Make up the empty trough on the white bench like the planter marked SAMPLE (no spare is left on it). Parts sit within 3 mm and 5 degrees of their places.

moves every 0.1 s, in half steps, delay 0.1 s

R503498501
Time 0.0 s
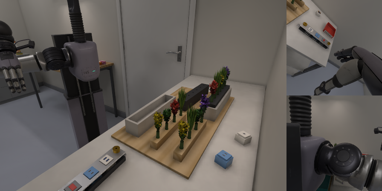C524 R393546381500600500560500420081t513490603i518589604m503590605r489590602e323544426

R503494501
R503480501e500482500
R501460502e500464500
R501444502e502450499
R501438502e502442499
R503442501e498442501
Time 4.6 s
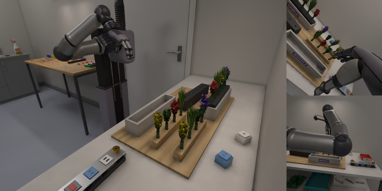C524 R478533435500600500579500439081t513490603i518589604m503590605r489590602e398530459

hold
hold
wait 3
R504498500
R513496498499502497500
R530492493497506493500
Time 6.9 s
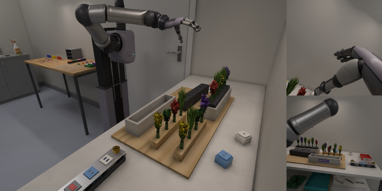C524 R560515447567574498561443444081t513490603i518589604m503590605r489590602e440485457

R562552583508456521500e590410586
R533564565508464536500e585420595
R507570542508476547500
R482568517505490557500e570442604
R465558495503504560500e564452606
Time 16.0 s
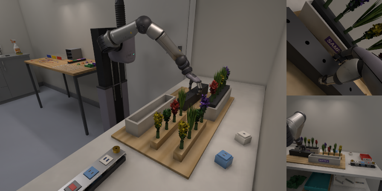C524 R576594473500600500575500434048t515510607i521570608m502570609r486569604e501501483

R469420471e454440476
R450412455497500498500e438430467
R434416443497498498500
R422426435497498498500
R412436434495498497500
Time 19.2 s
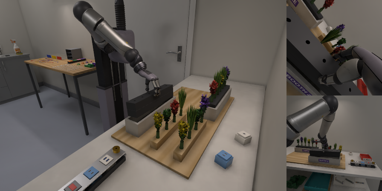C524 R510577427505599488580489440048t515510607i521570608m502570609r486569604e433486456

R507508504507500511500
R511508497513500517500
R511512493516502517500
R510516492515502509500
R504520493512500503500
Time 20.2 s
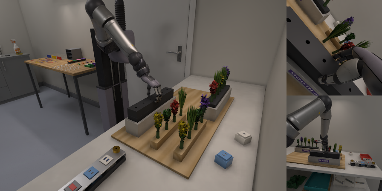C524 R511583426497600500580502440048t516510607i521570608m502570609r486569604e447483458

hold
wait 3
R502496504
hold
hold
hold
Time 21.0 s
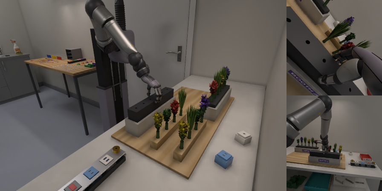C524 R512582426497600500580502440048t516510607i521570608m502570609r486569604e447483458

hold
R500510504
R498524503
R498534503
R499538502
R501532503
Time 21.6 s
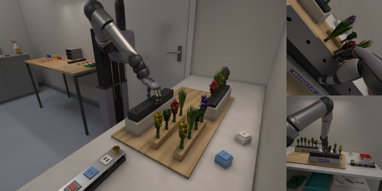C524 R511586426497600500580502440048t516510607i521570608m502570609r486569604e445488454

R501522503500500500500
R501514503
hold
hold
hold
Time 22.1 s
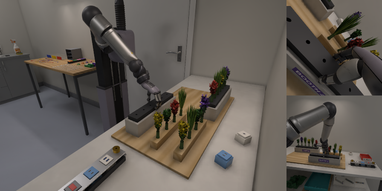C524 R511590426497600500580502440048t516510607i521570608m502570609r486569604e444491452

Ri500493500
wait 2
Rt496485498i500504500m500508501r500508500
Rt495484497i498508499m501508500r502508500
Rt494485497m502508500r502508500
R502502501t498490497i498506499m502507500r501508499
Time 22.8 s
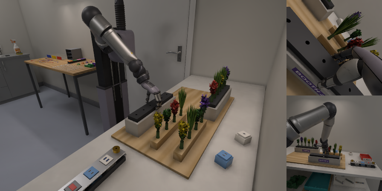C524 R511590426497600500580502440067t511496605i520575608m502576609r487576604e444492452

Rt501497499i500503499m501507499r499507499
R501500503t502501500i500503499m500504498r500505499
Ri500503499m499503498
Ri499504499m499503498r502501499
Ri498504499m500501499
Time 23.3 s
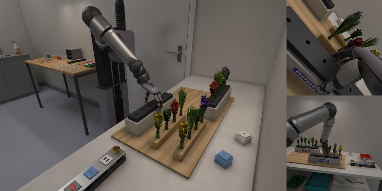C524 R511591426497600500580502440075t512495604i519580607m503583606r488583603e444492452

Rm500500499
Ri499502499r501500499
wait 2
R501472498t500506501i500493500m501496500r500495500
R503446492i500496500e535438543
R512420470502500501500t500506500i500496499r500494500
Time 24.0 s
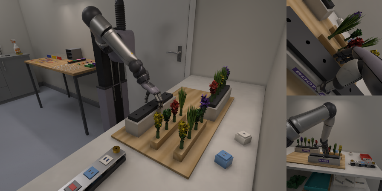C524 R511589426497600501580503440070t512497605i518579606m503581606r489581602e445488454

R522408441500500500500i500496500m500496500r500495500
R534410411499502497500t500503500i500496500m500496500r500496500
R545420389t500503500m500496499
R551446379498500496500t500504500i500497500m500500499
R551474376t500502500i500499500m500498500
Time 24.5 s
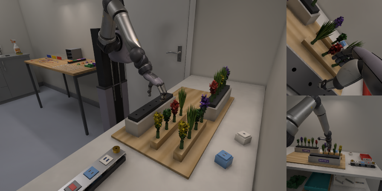C524 R516574410498600501579502439059t512503605i518574605m504575605r489575602e474480470

R543516388t500503500i500498500
R533550405t501500500i500501500e530606441
R520566437498500499500t501500500e509590444
R508566465t500499500i500501500e497566458
R501546487e496538476
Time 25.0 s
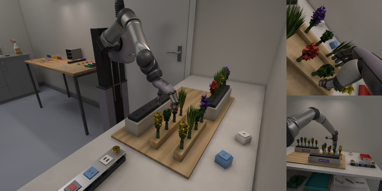C524 R523579391499600501580502439056t513505605i518573605m504573605r489574602e481498461

Re496518488
hold
hold
hold
hold
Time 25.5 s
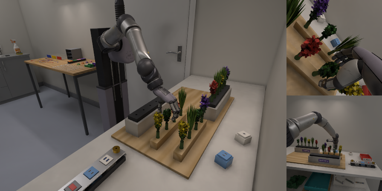C524 R524584389499600500579501439056t513505605i518573605m504573606r489574602e481500460

Rt500503500i500496500m500496500r500496500
Rt500504500i500495500m500495500r500495500
Rt500504500m500495500r500495500
Rt500504500i500495500m500495500r500495500
Rt500504500i500495500m500495500r500495500
Rt500504500i500495500m500494500r500495500
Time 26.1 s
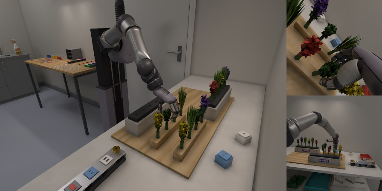C524 R523584389499600500579501439045t513510605i518567605m504567606r489568602e481500460

Rt500504500i500495500m500495500r500495500
Rt500504500i500495500m500494500r500495500
Rt499500500i500499500m500499500r500494500
Rt500502500r500495500
hold
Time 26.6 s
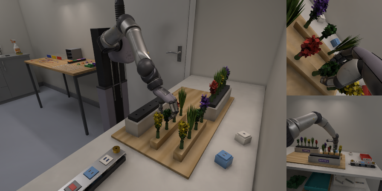C524 R523584389499600500579501439039t513511605i518563606m504562606r489560602e481500460

R499486502t500503500i500499500m500499500r500497500
R499474502
R501456503m500498499
R499442506
R499424516
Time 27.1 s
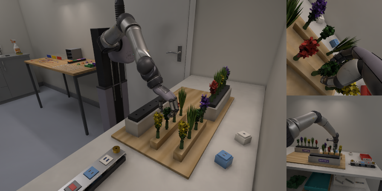C524 R523580389499600500579501439038t513512605i518563606m504562606r489556602e481497462

R501410533
R501404559
R502408584
R504416604e488408587
R506428616500500500500e486414595
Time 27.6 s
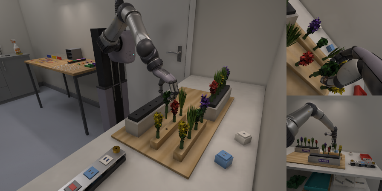C524 R524563399500600500579500439038t513512605i518563606m504562605r489556602e481482474

R509438623
R511446627501500498500
R514452629
R517460633
R517472633500500500500t501503499e490464611
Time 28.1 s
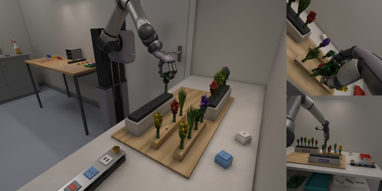C524 R527551423501600500579500439038t513512605i518563606m504562605r489556602e479469495

R517488633e477468594
R516516625e472474565
R514538610500500500500t500502500e473482533
R510554579e476488492
R507556546i500499499e475494456
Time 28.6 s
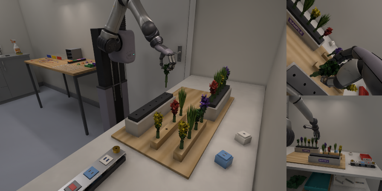C524 R530553447501600500579499439037t513513604i518563606m504562605r489556602e475464507

R504540524e480496452
Re488500467
hold
hold
R501500503
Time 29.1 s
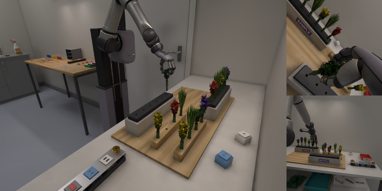C524 R531559452501600500579499439037t513513604i518563605m504562605r489556602e472464501

hold
R500500500
R503504499501500503500
R503510499500500504500
R504514500499500506500
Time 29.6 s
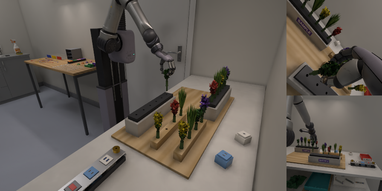C524 R531559451500600500579500439037t513513604i518563605m504562605r489556602e474464502

R504516500500500504500
R503518499
R500520500
R500524500
R499528502
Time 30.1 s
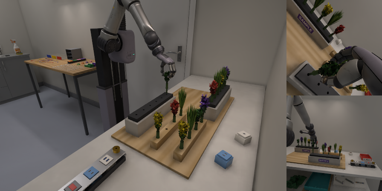C524 R531563451498600500579502439037t513513604i518563605m504562605r489556602e475466498

hold
hold
R501504503
hold
R501500503
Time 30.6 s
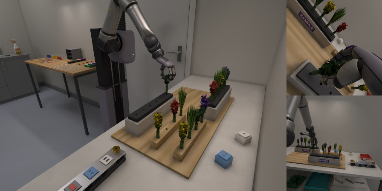C524 R531567451498600500579502439037t513513604i518563605m504562605r489556602e472466491

hold
hold
hold
R501518503
R501536503
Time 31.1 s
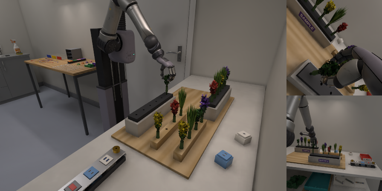C524 R531567451497600500579502439037t513513604i518563605m504562605r489556602e471467489

R500536500
hold
hold
hold
Rt499502500
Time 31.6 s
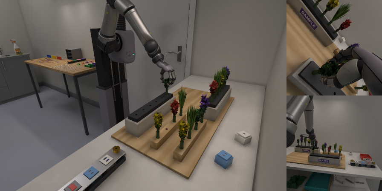C524 R531572451498600500579502439037t513513604i518562605m504562605r489556602e468470480

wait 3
Rt500501500
Rt501500500m500499500
Rt500498500i500502500m500502500r500502500
Rt500497500i500503500m500503500r500503500
Rt500496500i500505500m500505500r500505500
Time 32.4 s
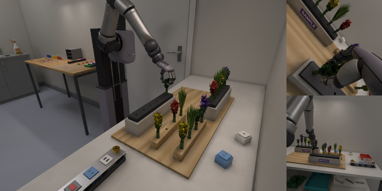C524 R531572451498600500579502439039t513512605i518563605m504562605r489557602e468470480

Rt500492500i500508500m500510500r500512500
Ri500509500m500510500r500513500
Rr500512500
Rr500508500
hold
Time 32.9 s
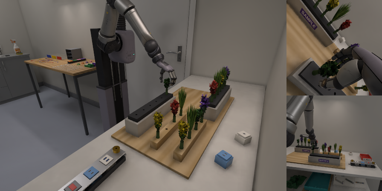C524 R531572451498600500579502439057t513504605i518573605m504574605r489572602e468470480

hold
hold
R502472501
R504446493i500501501e557470629
R518420471t500501500e592484675
